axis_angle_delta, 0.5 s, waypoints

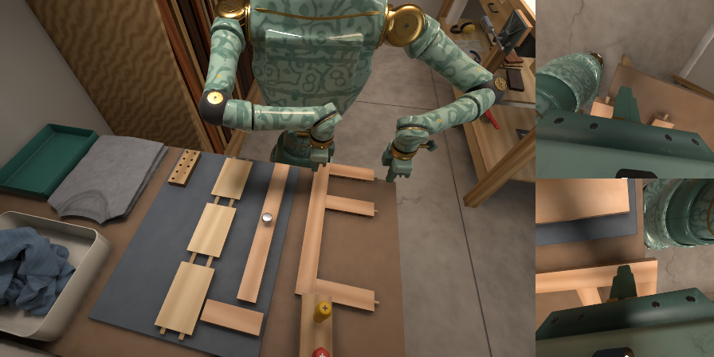R 337 47 861, 0 -2 -100, -100 -3 0, 0. L 338 292 843, 1 4 -100, 100 5 1, 0. Base. Camera 919 -2 1569, -59 -11 -80, -15 99 -3

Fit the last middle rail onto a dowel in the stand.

right position: 0.0 0.1 0.0
left position: 0.0 0.1 0.1
base: 6.2 -2.3 6.8
